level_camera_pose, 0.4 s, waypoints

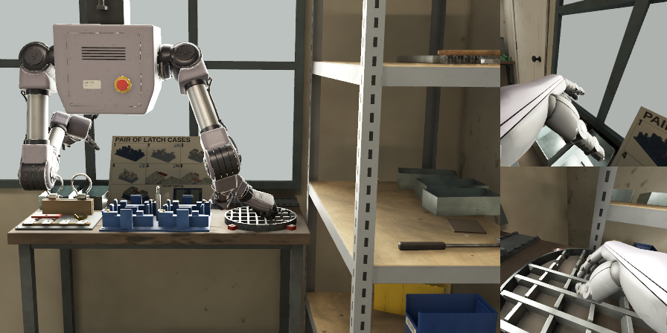R 57 567 2115, 9 85 52, 99 -11 0, 8, tips 15 37 123, 22 60 125, 5 59 125, -12 43 56, -28 40 51. L -626 333 2283, 23 61 76, 87 22 -44, 96, tips 15 12 123, 26 -105 124, 5 -106 125, -16 -106 122, -40 -102 103. Base. Camera 589, 0 18 98, 100 -1 0
R514642779509585552599489500008t500500500i500500500m500500500r500500500l500500500 L344583821523561576587522456096t500500500i500500500m500500500r500500500l500500500 B500500500

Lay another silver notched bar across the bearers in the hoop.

R514637780509585552599489500009t500497501i500498500r500498505l500499504 L343583821
